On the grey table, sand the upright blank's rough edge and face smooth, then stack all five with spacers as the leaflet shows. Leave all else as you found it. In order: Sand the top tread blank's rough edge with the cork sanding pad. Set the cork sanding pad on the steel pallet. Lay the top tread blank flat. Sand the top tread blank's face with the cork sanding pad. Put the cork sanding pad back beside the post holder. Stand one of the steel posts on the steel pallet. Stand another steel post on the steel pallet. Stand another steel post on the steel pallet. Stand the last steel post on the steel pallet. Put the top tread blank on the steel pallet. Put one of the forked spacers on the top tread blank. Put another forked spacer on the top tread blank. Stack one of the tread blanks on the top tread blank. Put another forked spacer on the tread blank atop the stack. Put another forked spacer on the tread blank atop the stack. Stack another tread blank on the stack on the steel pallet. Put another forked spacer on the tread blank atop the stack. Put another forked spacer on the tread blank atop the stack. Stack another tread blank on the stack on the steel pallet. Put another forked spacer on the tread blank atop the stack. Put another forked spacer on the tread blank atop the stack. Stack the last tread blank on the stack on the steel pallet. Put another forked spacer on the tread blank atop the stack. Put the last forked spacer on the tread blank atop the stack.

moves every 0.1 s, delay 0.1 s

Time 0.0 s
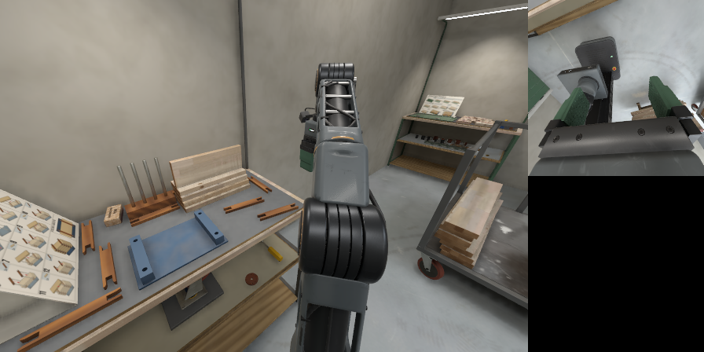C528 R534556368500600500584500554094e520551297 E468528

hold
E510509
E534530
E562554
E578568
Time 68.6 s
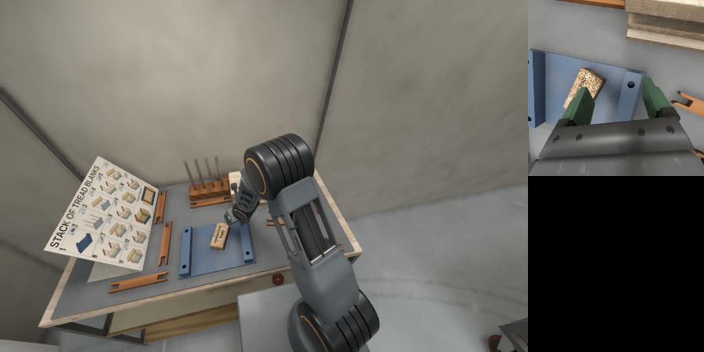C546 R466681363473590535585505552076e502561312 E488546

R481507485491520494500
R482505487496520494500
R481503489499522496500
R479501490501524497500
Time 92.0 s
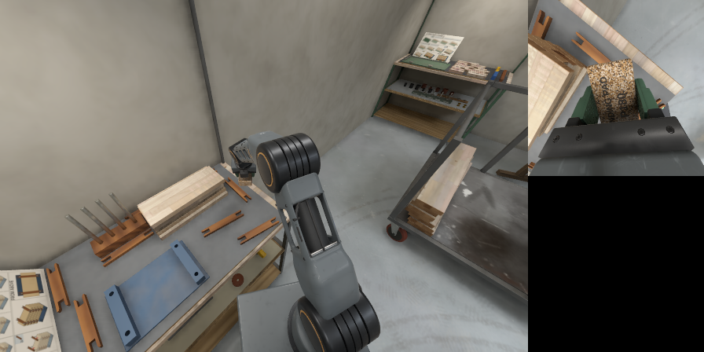C546 R476655403498592539600501504055e507565318 E488546

B473502414
B473502413
B473502414
B473502415
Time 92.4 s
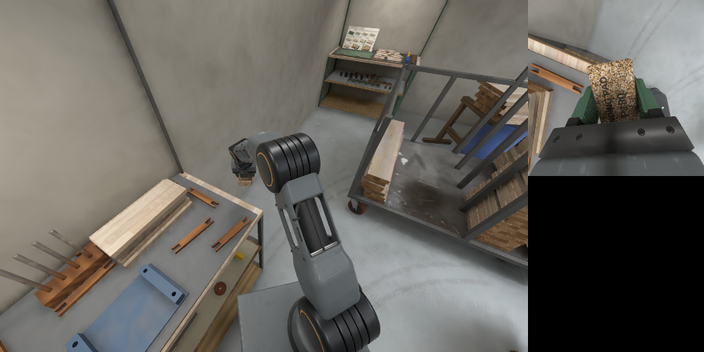C546 R476655402498592538600501504055e507565318 E488546

B474502418
B475502420
B476502423
B477502427
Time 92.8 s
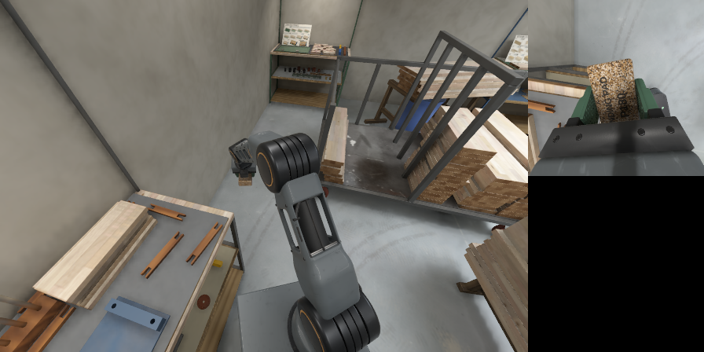C546 R476655402498592538600501504055e507565318 E488546

B478502431
B479502436
B481502441
B483502447
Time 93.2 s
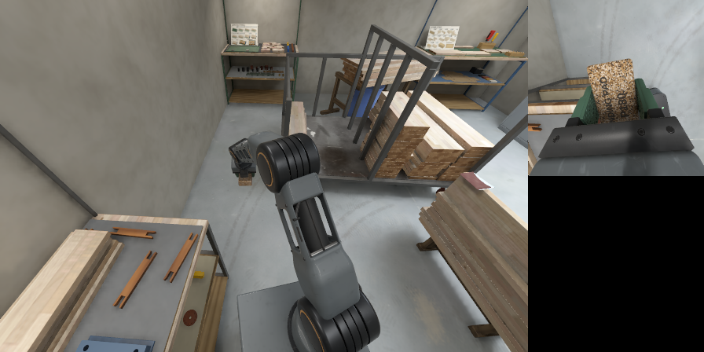C546 R476655402498592538600501504055e507565318 E488546

R499500500 B485501453
B487501459
B489501465
B491501471
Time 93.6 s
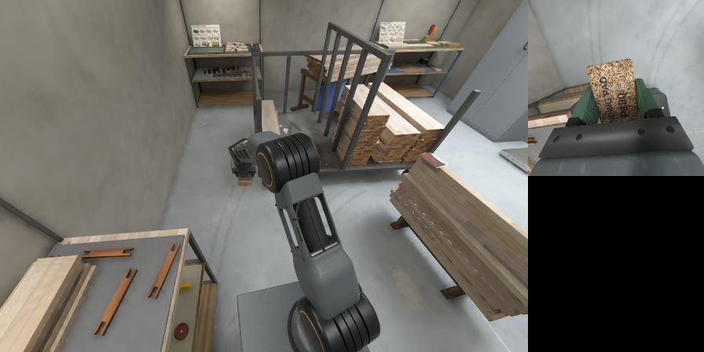C546 R476655402498592539600501504055e507565318 E488546

B493501478
R499499499 B496501485
B498501492
R499500500
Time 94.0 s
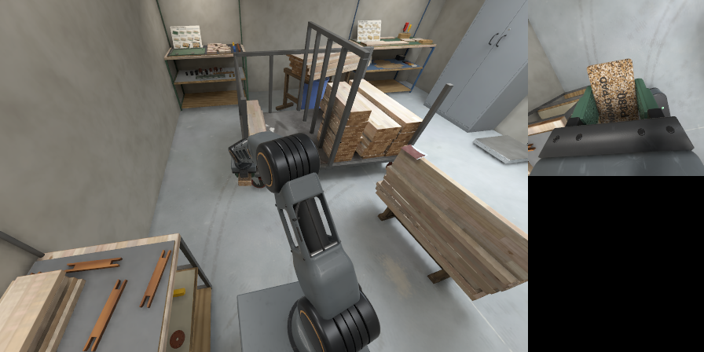C546 R476655402498592539600501504055e507565318 E488546

hold
hold
B499500501
B493500508
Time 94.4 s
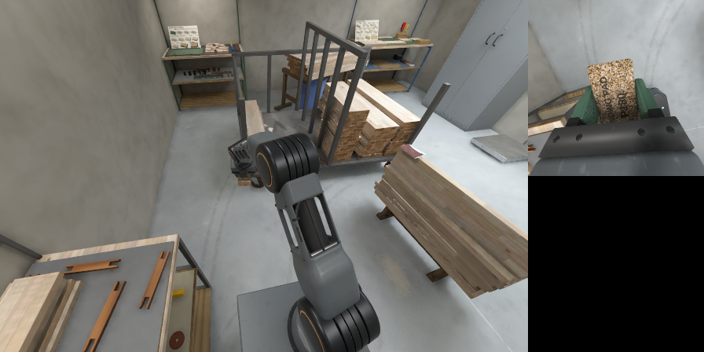C546 R476655402498592539600501504055e507565318 E488546

B483500521
R500499498 B472499537
R499498497 B462498554
R498499498 B453497565
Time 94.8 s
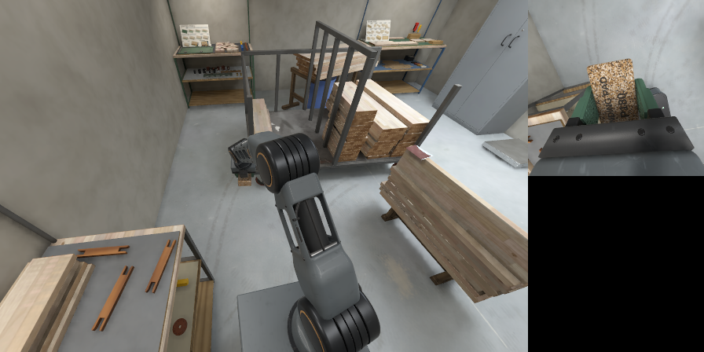C546 R475655402498592538600501504055e508565320 E488546

B446496572
R500499499 B440495578
B437494581
B435494580
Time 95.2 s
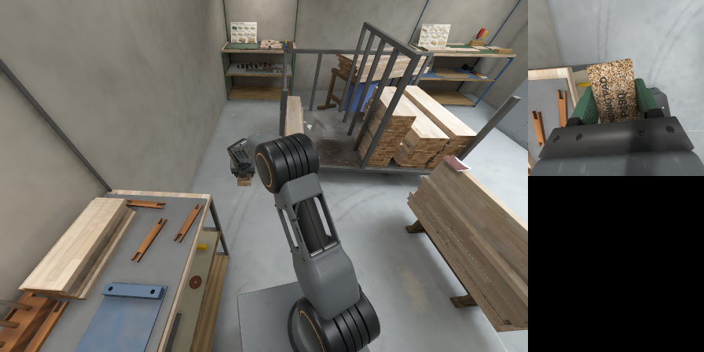C546 R475655402498592538600501504055e508565322 E488546

B437494577
B442495570
B447495563
B455496552
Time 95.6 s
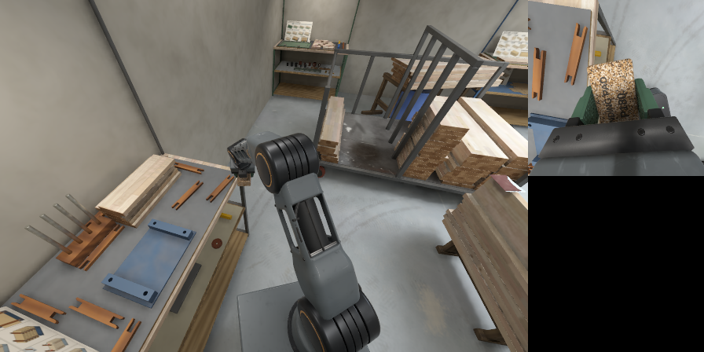C546 R475655402498592539600501504055e508565321 E488546

R501500501 B464497540
R501501502 B474498526
B486498513
R502501502
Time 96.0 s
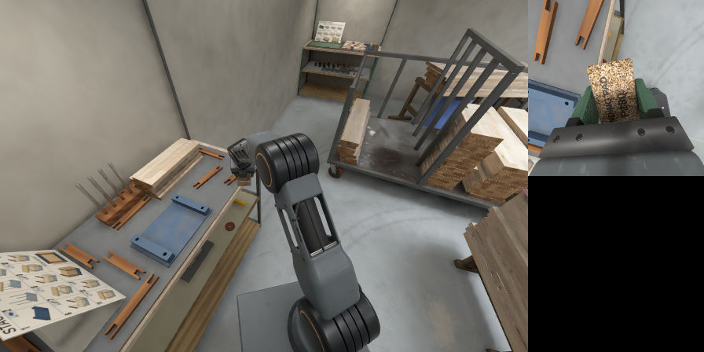C546 R475655402498592539600501504055e507565319 E488546

hold
hold
hold
B500500501
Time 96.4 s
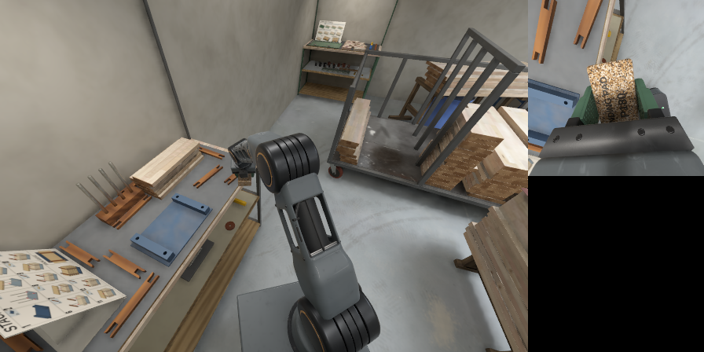C546 R476655402498592539600501504055e507565318 E488546

B503500505
B508500513
B515500526
B521501539
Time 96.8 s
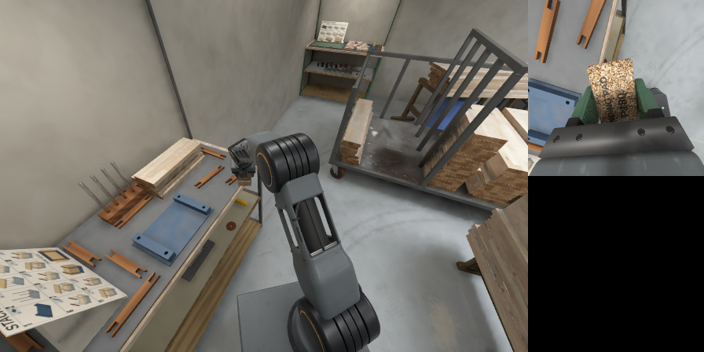C546 R475655402498592539600501504055e507565318 E488546

R499500500 B526501551
R498500500 B530502560
B535503568
B540503575
